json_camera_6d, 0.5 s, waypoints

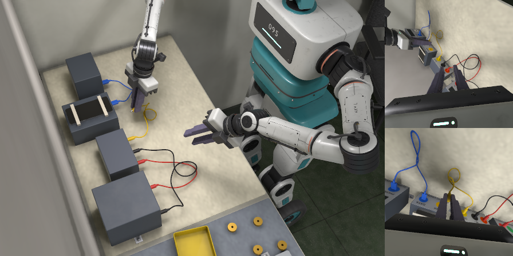R -203 -76 1612, -22 66 72, 61 67 -42, 11. L -1 29 1427, -67 19 72, 65 63 43, 30. Base. Camera 1354, 2 -58 -81
{"right": {"position": [-0.203, -0.076, 1.612], "rotation": [0.758, -0.349, 0.551, 0.615, 0.666, -0.424], "gripper": 0.011}, "left": {"position": [-0.001, 0.029, 1.427], "rotation": [0.369, -0.754, 0.544, 0.646, 0.628, 0.433], "gripper": 0.030}, "base": [0.000, 0.000, 0.000]}

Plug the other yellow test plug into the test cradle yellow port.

{"right": {"position": [-0.244, -0.054, 1.635], "rotation": [0.869, -0.150, 0.472, 0.413, 0.745, -0.524], "gripper": 0.000}, "left": {"position": [-0.001, 0.029, 1.427], "rotation": [0.369, -0.754, 0.544, 0.646, 0.629, 0.433], "gripper": 0.030}, "base": [0.000, 0.000, 0.000]}
